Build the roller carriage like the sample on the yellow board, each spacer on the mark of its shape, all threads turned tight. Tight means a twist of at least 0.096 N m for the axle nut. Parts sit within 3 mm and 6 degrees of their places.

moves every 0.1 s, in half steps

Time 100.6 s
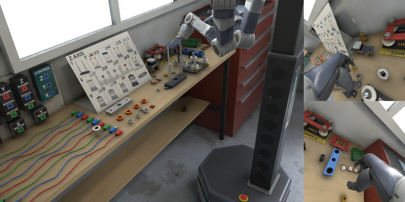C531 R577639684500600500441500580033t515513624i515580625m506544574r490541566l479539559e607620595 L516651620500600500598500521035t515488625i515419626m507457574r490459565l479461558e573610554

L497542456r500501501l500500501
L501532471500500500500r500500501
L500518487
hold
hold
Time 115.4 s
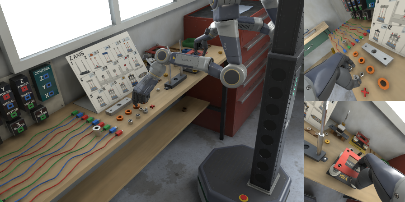C531 R556648623496600499424498565011t516527624i516562625m507545563r490543556l478542551e655615608 L473658519489598514579500562027t515482624i515424625m506456574r490460566l478461559e569618491

hold
R500500500
R499502502502502501500
R500504500
R501506498
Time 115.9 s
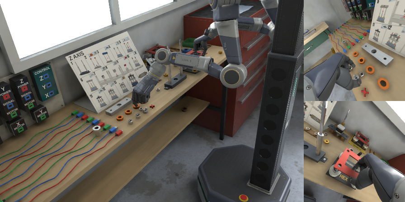C531 R555649623496600499424497565011t516527624i516562625m507545563r490543556l478542551e655615608 L473658519489598514579500562027t515482624i515424625m506456574r490460566l478461559e569618492

R503510499
R503510499
R503508499t506534485
R501506498
R501504498
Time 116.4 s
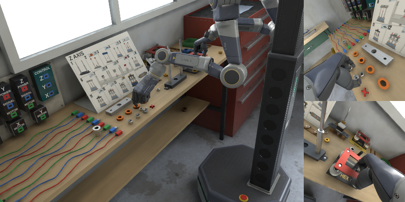C531 R555651623496600499424498565010t516528624i516562625m507545563r490543556l478542551e655615608 L473658519489598514579500562027t515482624i515424625m506456574r490460566l478461559e569618492

hold
hold
hold
R502502496504500497500
R502506496506500496500
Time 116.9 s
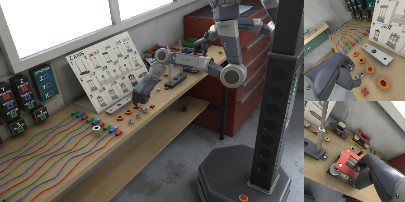C531 R556652623497600501424497565010t516528624i516562625m507545563r490543556l478542551e655615608 L473658519489598514579500562027t515482624i515424625m506456574r490460566l478461559e569618492

R502510496505500498500
R504512497
R503510499
R501506498
R501504498
